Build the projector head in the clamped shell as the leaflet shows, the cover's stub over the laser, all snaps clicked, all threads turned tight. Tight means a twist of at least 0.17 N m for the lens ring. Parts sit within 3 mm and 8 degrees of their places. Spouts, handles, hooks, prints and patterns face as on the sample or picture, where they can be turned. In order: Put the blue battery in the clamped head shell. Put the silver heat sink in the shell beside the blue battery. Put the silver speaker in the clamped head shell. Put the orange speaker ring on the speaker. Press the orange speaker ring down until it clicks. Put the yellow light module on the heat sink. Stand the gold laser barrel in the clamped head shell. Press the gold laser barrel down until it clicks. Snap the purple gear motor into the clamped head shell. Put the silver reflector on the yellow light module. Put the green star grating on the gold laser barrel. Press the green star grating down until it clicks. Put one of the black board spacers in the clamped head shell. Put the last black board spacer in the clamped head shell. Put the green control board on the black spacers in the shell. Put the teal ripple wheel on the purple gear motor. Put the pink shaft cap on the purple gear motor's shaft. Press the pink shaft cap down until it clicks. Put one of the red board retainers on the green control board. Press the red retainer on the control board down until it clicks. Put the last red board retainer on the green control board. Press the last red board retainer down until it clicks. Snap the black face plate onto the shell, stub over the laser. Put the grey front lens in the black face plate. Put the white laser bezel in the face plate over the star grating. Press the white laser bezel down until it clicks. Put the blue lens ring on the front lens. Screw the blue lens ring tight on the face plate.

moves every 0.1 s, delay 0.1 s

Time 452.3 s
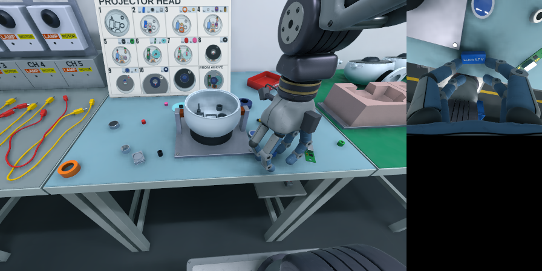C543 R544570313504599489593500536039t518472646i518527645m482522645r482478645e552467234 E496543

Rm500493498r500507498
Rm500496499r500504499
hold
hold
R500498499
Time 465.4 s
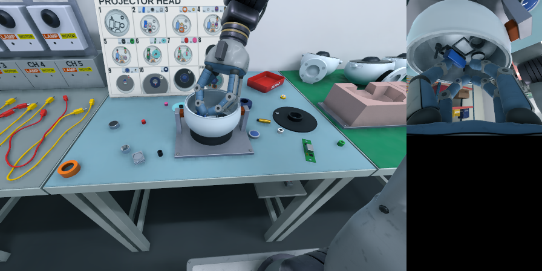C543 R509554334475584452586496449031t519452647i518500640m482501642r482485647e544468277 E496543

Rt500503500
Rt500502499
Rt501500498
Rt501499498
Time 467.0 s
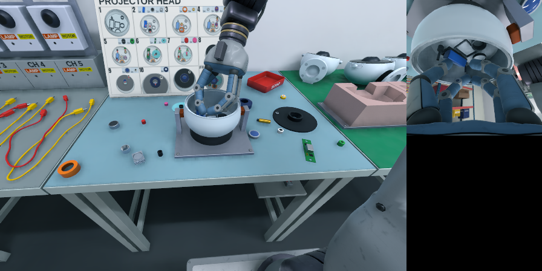C543 R508554335475584452586496449030t518453647i518500640m482501642r482485647e544468278 E496543

Rt501498501
Rt501496500
Rt501495499
Rt502497499
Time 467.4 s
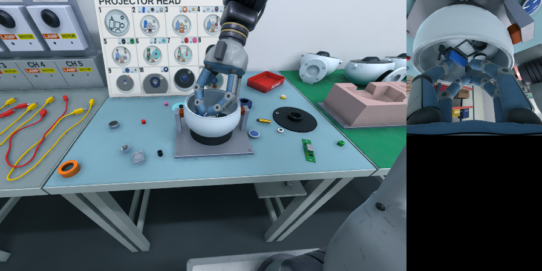C543 R508554335475584452586496449031t519452647i518500640m482501642r482485647e544468278 E496543

Rt501498498
hold
Rt500499499
Rt499500501
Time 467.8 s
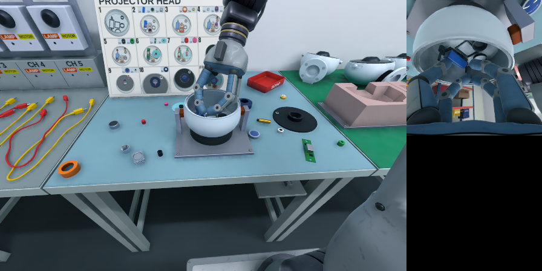C543 R508554335475584452586496449032t519451645i518500640m482501642r482485647e544468278 E496543

Rt499503502
Rt499504502
hold
Rt500502501
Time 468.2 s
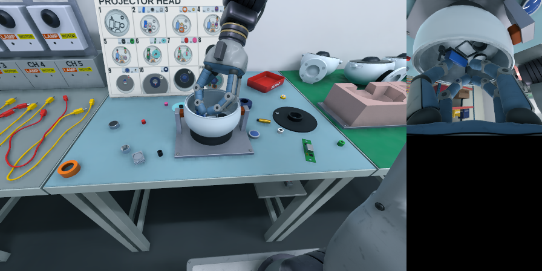C543 R508554335475584452586496449030t517454648i518500640m482501642r482485647e544468278 E496543

Rt501500500
R501499499500499499500t502498500
R501497497500498499500t502497499
R501496495499496500500t502497498
R501497493499495500500t501499499
R500499493500496500500t499501500
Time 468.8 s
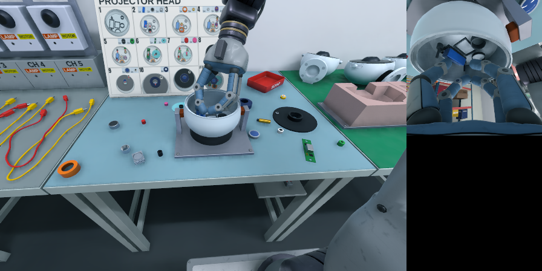C543 R509553334477584451587496452033t519451647i518500640m482501642r482485647e544468278 E496543

R500501495500497500500
R500503498
R499504499
R498503500
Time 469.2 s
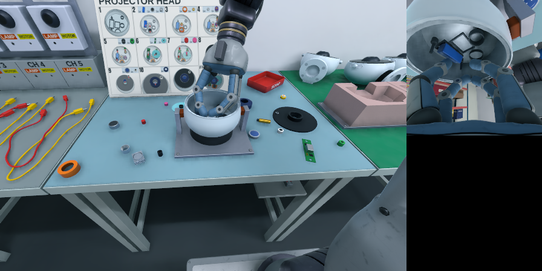C543 R509554332479584449590496456032t519452647i518500640m482501642r482485647e544468277 E496543

R497502500
R496502500
R496502500t500501500
R498500500
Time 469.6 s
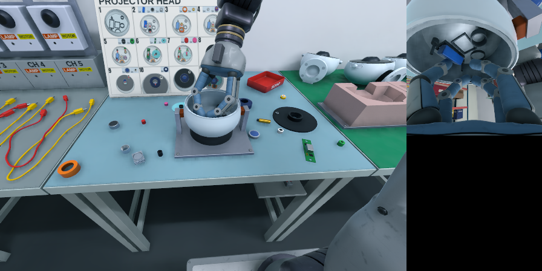C543 R507555332479584449590496456032t518452647i518500640m482501642r482485647e543468277 E496543

R499498501
R500496501t500500501
R500496501
R501497500t500499500
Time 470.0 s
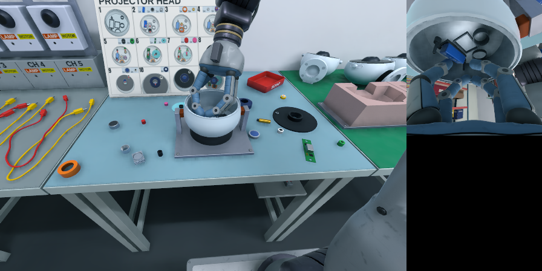C543 R507554332479584449590496456031t518453647i518500640m482501642r482485647e543468277 E496543

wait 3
Rt500501500
hold
hold
R499496504t500502500i500515506m500514505
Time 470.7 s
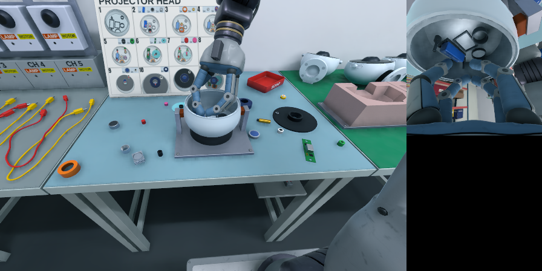C543 R507553332479584449590496456031t518453647i518500640m482501642r482485647e543468277 E496543

R498491508t500506500
R497484512t500509500
R496481515t500511500i500506502
R496484512501497500500t500511500m500502500
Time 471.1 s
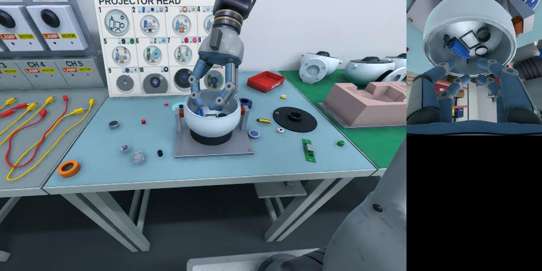C543 R506548336479584450590496456038t518460647i518513646m482514647r482485647e543469279 E496543

R497489506501494499500t500511500
R498493502502488499500t500511500
R499496500503482499500t500511500
R499497499503482499500t500511500
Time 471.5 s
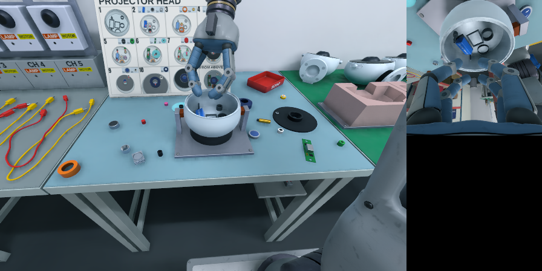C543 R505544339487585449595496468025t518473647i518515647m482515647r482485647e541469281 E496543

R499499498503485500500t500503499i500499499m500499499r500502499
R499501497504482500500t500508497i500488495m500488495r500513495
R500503496505476500500t500502500i500501500m500501500r500500499
R501504497506469501500t500503501i500503501m500503501r500497501
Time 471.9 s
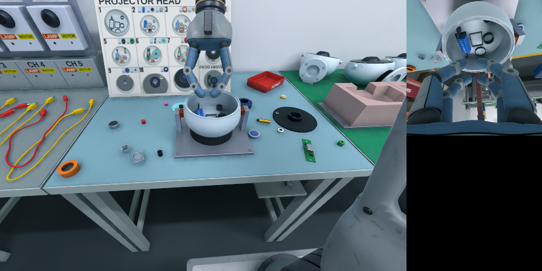C543 R505544338504588454600496501009t518483645i518509644m482509644r482492644e539469280 E496543

R502505498507464502500t500502502
R503506498508461503500t500506498i500491497m500491497r500508497
R504506499508460504500t500501500i500501501m500501501r500499501
R505507501507460505500i500502501m500502501r500498501
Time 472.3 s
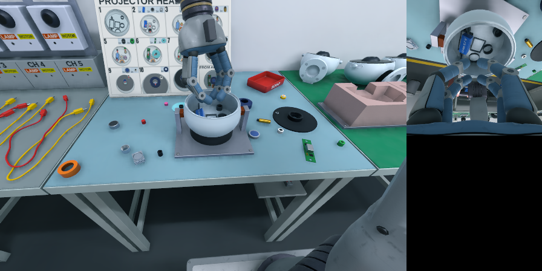C543 R507546338521593471584498555006t518487646i518509645m482509645r482491645e539468273 E496543

R505508502505460506500t500498501
R504508502504460507500
R504508503504460508500
R503508504503461508500
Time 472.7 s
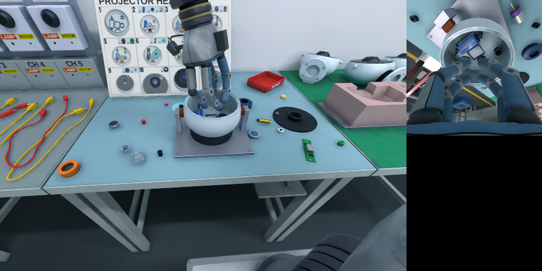C543 R509549339523597489545499590013t518485647i518514647m482515646r482486647e542467267 E496543

R503507504501464507500
R502506503500472506500
R501506502500481504500
R500511501500491502500
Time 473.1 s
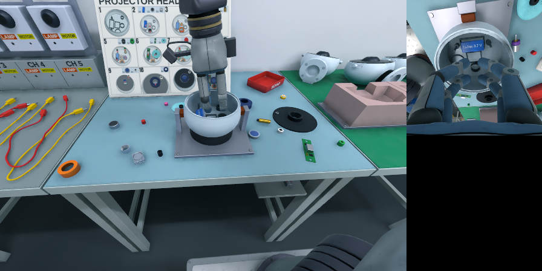C543 R510553341516599500498500600013t518485647i518515647m482515647r482485647e546466261 E496543

R500515500
R500511500500500500500
R500505500
hold
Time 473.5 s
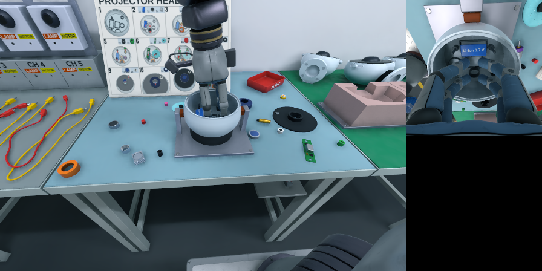C543 R510557341515599501493500600013t518485647i518515647m482515647r482485647e545466261 E496543

hold
hold
R500502500
R499504500
R498503500
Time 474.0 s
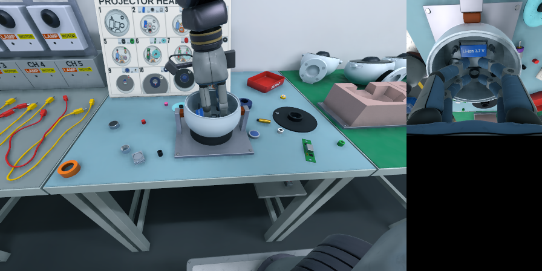C543 R510558341515599501494500600013t518485647i518515647m482515647r482485647e545466262 E496543

R497501500
R497500500
R497500500
R497500500
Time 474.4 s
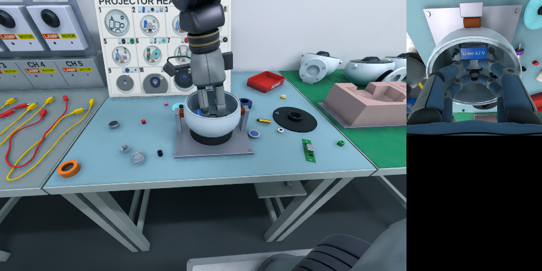C543 R508559341515599501493500600013t518485647i518515647m482515647r482485647e545466262 E496543

R498501500
hold
R501501500
R503500500
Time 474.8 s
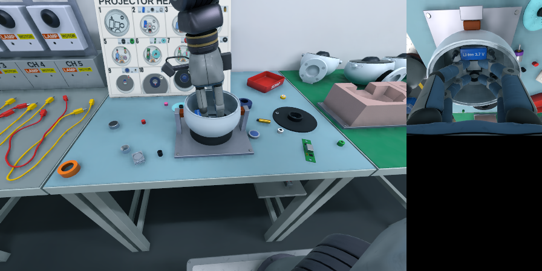C543 R508559341515599501493500600013t518485646i518515647m482515647r482485647e545466262 E496543

R504498500
R503495500
R501492500
R500490500500500503500
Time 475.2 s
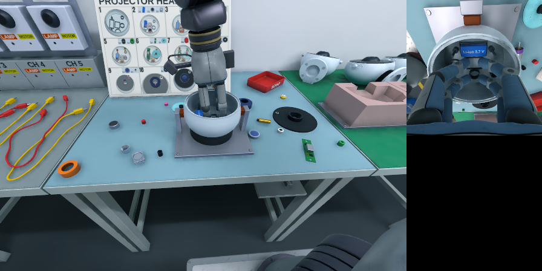C543 R509557341515599501494500600013t518485646i518515647m482515647r482485647e545466261 E496543

R500489500500500506500
R500489500499500509500
R499489500499500509500
R499492500500500506500
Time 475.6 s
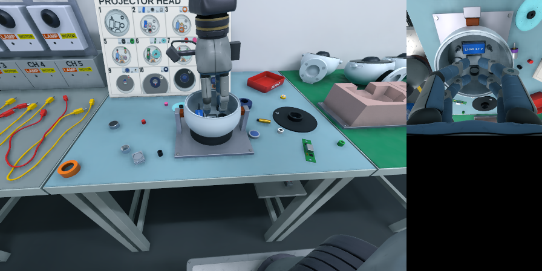C543 R509553341505600500494500600013t518485646i518515647m482515647r482485647e547466259 E496543

hold
R500499500
hold
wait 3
R499495500500499500500t500497500i500504500m500504500r500496500
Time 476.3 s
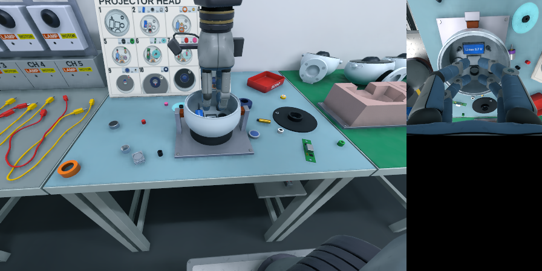C543 R509551341501600500494500600013t518485646i518515647m482515647r482485647e548466257 E496543

R498488499500498500500t500493500i500507500m500507500r500493500
R492480496500496499500t500490500i500510500m500510500r500490500
R486475493500495498500t500489500i500511500m500511500r500489500
R480477490500494498500t500489500i500512500m500512500r500488500
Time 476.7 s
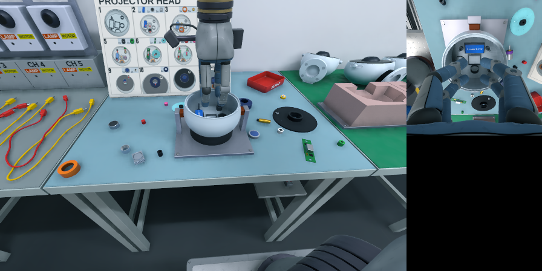C543 R507546340502600500490500600025t518479647i518520647m482520647r482480647e548466256 E496543

R474483486500493497500t500489500i500512500m500512500r500488500
R467491482500492497500t500491500i500509500m500509500r500491500
R461495479500492497500t500495500i500506500
R458498477500492497500m500503500
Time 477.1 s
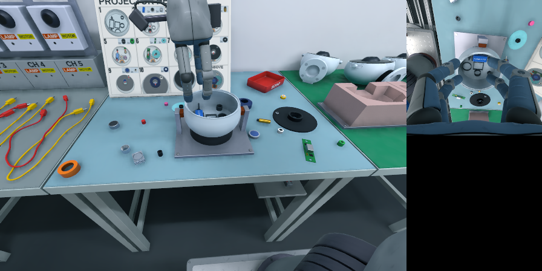C543 R494538333507600501478500598054t518465647i518534647m482535647r482466647e547466257 E496543

R457500477500492497500
R458505478501491497500r500499500
R461512480501490498500
R468523483501491498500
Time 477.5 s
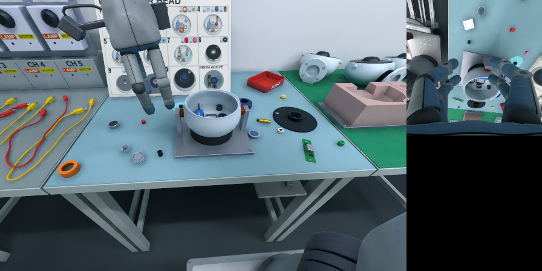C543 R478539324511599504467500595056t518464647i518536647m482536647r482464647e543466260 E496543

R475532487501492498500
R484539492501492498500
R492540497501493498500
R497534499500494498500
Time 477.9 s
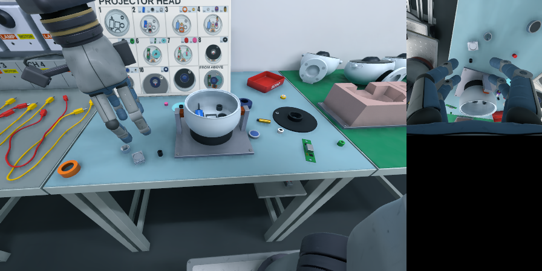C543 R466554318515599508454500589057t518464647i518536647m482536647r482464647e534467264 E496543

R498524500500496499500
R499513500
R500505500
hold
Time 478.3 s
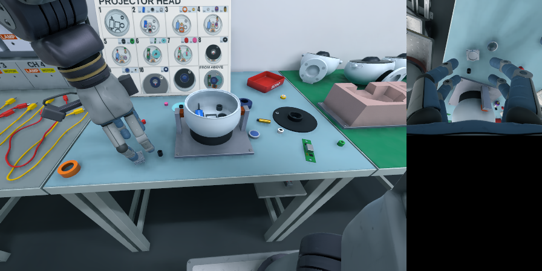C543 R465563318516598509450501587057t518464647i518536647m482536647r482464647e532468265 E496543

R500500500
hold
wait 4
R500504499t500504500i500496500m500497500r500504500
R500508499t500507500i500493500m500493500r500507500
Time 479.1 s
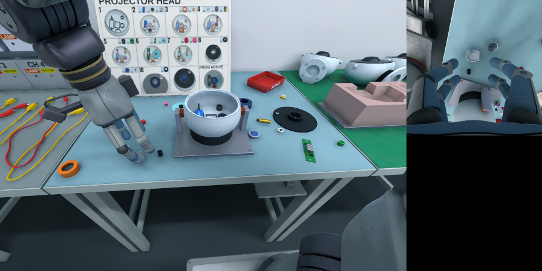C543 R465564318516598509450500587056t518464647i518536647m482536647r482464647e531468265 E496543

R501512499t500510500i500490500m500490500
R501515499t500505500i500495500m500495500r500506500
R500516499t500504500i500495500m500495500r500506500
R500514499t500504499i500494499m500495499r500507499
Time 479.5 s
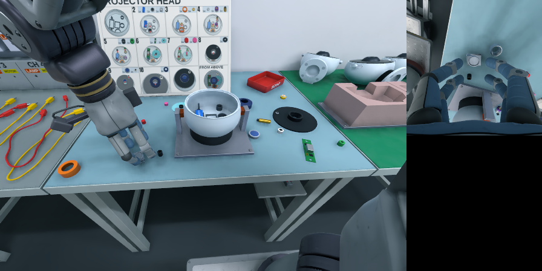C543 R466570317516598508450501587039t518473647i518528647m482528647r482472647e530468266 E496543

R500508500t500511497i500484496m500484496r500515496
R500504500t500501500i500499500m500499500r500502500
Rr500497501
Rt500496502i500506502
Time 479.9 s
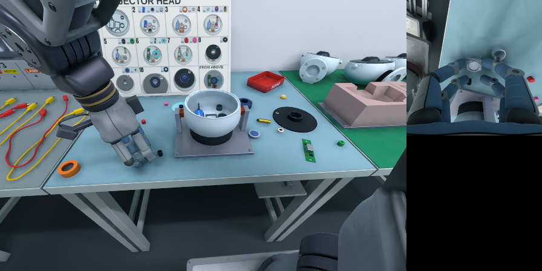C543 R466572317516598509450501587029t518477646i518522646m482520645r482480645e529468267 E496543

Rt500498501i500503501
Ri500503501
Rt500502500i500499500m500499500r500502500
Rt500505500i500495500m500495500r500505500
R500500501500499500500t500506500
Rm500495500r500505500
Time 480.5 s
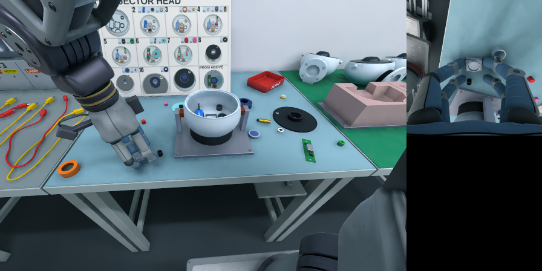C543 R466572317516598509450501587029t518477647i518522647m482523646r482478647e529468267 E496543

R500501500500500500500t500502499i500497499m500498499r500502499
Rt500506497i500492497m500494498r500507497
Rt500509497i500487496m500490497r500510496
Rm500492497
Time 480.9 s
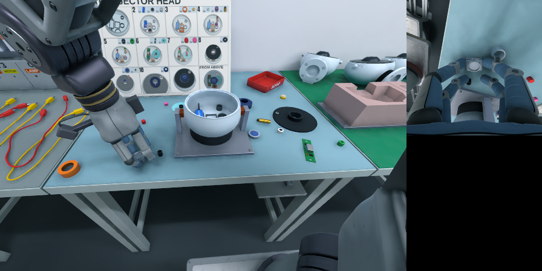C543 R466572317515598509450500586026t518479646i518521646m482518645r482483645e529468267 E496543

Ri500487496m500494498r500506498
R500499500
R500494500t500508497
R501488500
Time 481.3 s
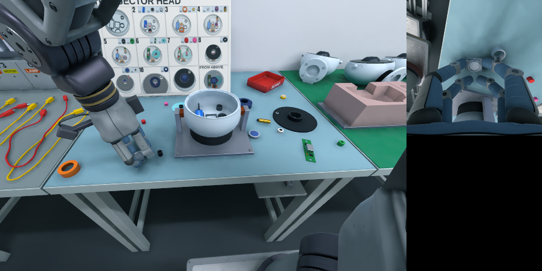C543 R466572317516598509450501586025t518480647i518521646m482511643r482491643e529468267 E496543

R503482501500501500500
R506477503
R510474505500504500500
R514472507500507500500
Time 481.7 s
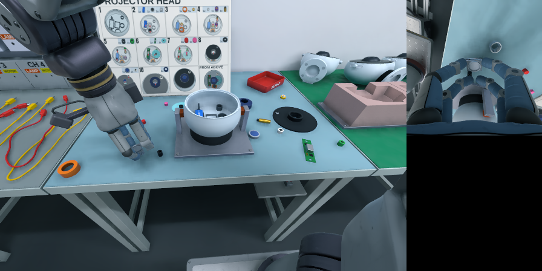C543 R467565318516598508450500587025t518480646i518521646m482510643r482491643e532467265 E496543

R519466510500509500500
R525462512500511499500
R532465516500512499500
R537473520500511500500
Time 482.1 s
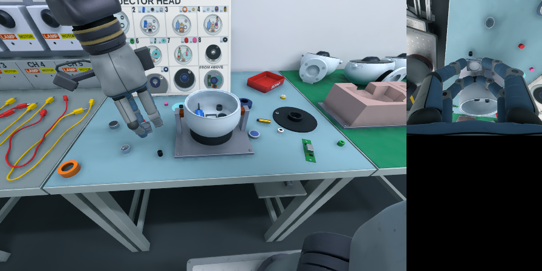C543 R475550322517598506462500593025t518480646i518521646m482510643r482491643e539466262 E496543

R542483522500511500500
R544491523501512499500
R544498523501511499500
R541501522500510499500
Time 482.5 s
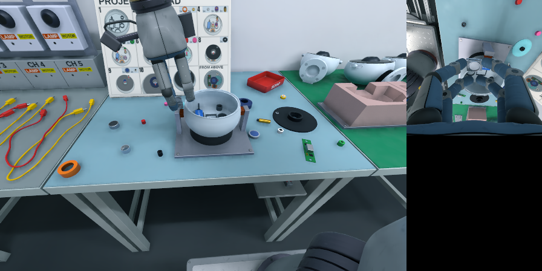C543 R493542332517598503479500598025t518480646i518521646m482510643r482491643e545466259 E496543

R534504518500509499500
R525508513500507499500
R516513508
R509517506
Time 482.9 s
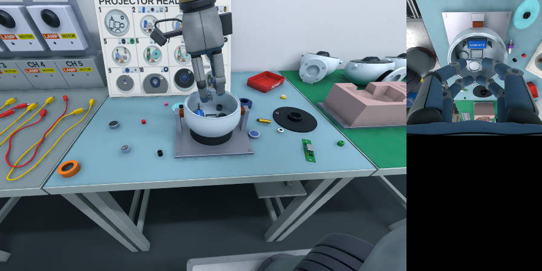C543 R508543339518598501492501600025t518480646i518521646m482510643r482491643e546466259 E496543

R505521503
R502523501501500500500
R500522500
R499519500
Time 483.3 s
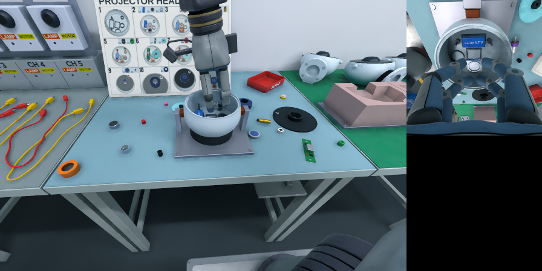C543 R511552341518598501493500600025t518480646i518521646m482510643r482491643e546466260 E496543

R500513500
hold
R500501500
hold
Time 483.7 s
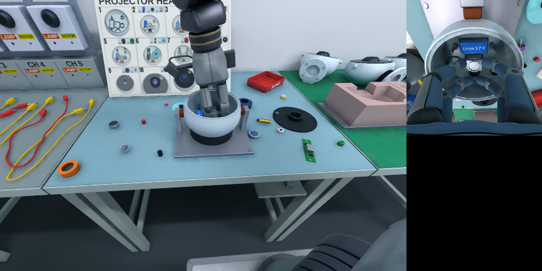C543 R511558341518598501493500600025t518480646i518521646m482510643r482491643e545466262 E496543

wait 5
R500501500
R500502500500501500500
R500504500
R500505500
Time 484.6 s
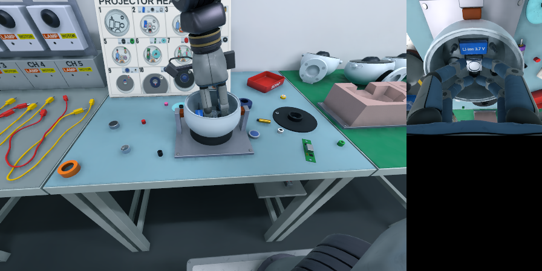C543 R511559341518598501494500600025t518480646i518521646m482510643r482491643e545466262 E496543

R500504499
R500502499
R500501500
hold
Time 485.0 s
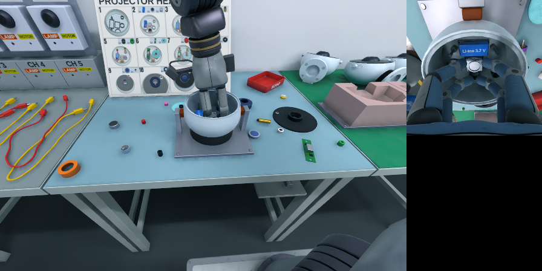C543 R511560341518598501494500600025t518480646i518521646m482510643r482491643e545466262 E496543

Rt500506498i500489497m500502501r500499501
Rt500504499i500494498m500501500
Rt500501500i500499500m500499500r500500499
Rt500499500i500501500m500500499r500500499
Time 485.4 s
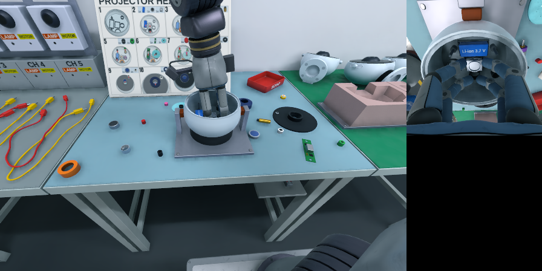C543 R511560341518598501494500600026t518480646i518522647m482511643r482490643e545466262 E496543

Rm500501500
Rt500498500r500498501
Rt500498500i500500499m500502500
Rt500496500i500502499m500503500r500497500
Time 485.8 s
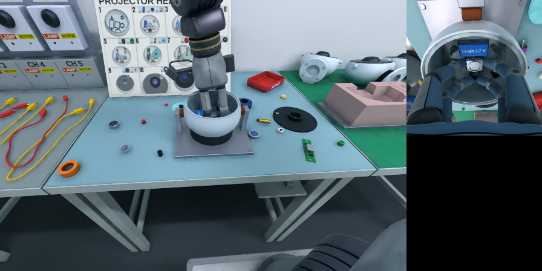C543 R511560341518598501494500600028t518480646i518523647m482512643r482490643e545466262 E496543

Rt500495501i500502500
R500498500t500495501r500498500
R500493500t500494501i500500501
R500486499i500498500
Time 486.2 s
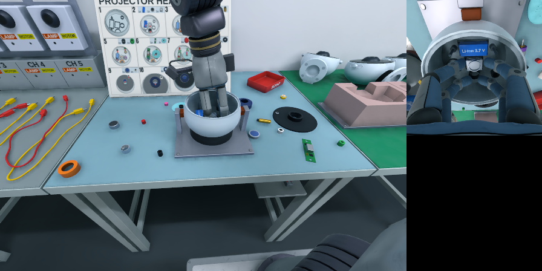C543 R511559341518598501494500600034t518476646i518525647m482514643r482487643e545466262 E496543

R500478499t500499500i500498500m500504501r500496501
R500474500t500502501i500499500m500507503r500492503
R500475500t500503500m500508503r500491503
R500480500t500502500
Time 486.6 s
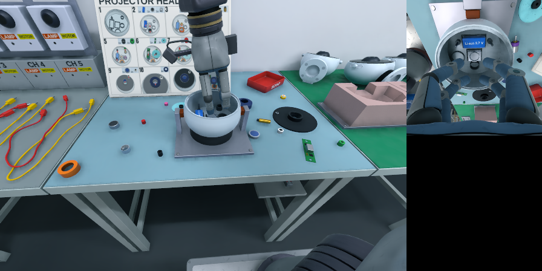C543 R511549341518598501494500600032t518475647i518524647m482520645r482481645e546466259 E496543

R500489501m500504501r500496501
Rr500497501
R500500500
hold
hold
